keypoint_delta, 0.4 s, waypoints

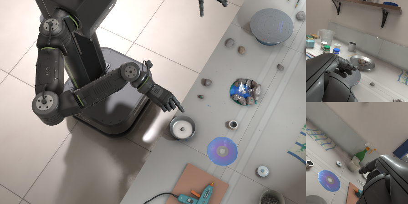R -14 1311 613, 33 92 -21, 76 -39 -52, 61, tips 13 -11 103, 13 89 104, 5 37 63, -8 33 56, -18 32 51. L 156 1266 1001, 36 55 -76, -92 10 -37, 81, tips 13 10 103, 18 -89 104, 3 -89 105, -11 -90 102, -24 -88 86. Camera 1494, -5 90 43, 100 6 0

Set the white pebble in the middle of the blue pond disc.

R504515497503498500489509509t500508501i500491500m500500501r500500500l500500500 L500500500500500500500500500
